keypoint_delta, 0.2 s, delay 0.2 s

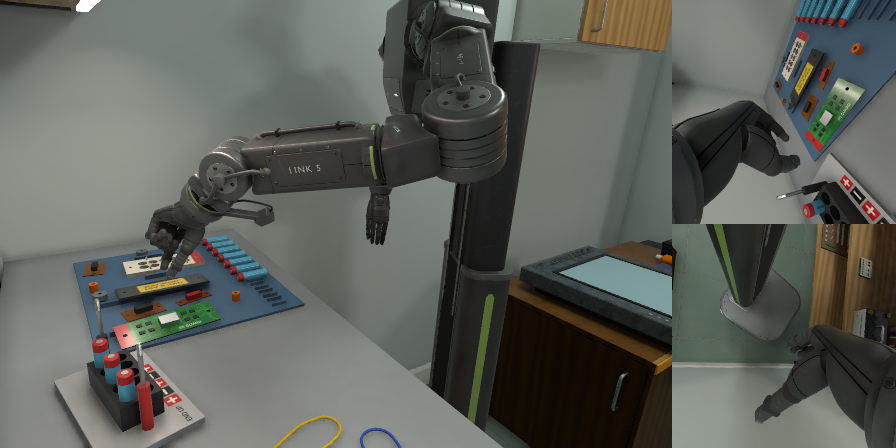R 147 421 1275, 2 80 60, -6 60 -80, 81, tips 13 -10 103, 18 89 104, 3 90 105, -11 90 102, -24 88 86. L -241 280 627, -38 89 -25, 56 0 -83, 12, tips 13 -22 105, 13 -57 106, 6 -36 61, -8 -34 55, -18 -33 50. Base. Camera 1285, 1 31 95, 100 -3 0

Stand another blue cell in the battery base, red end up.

R500500500t500500500 L485508565565525544565525545t500500500i500500500m499500501r500500500l500500500 B500500500
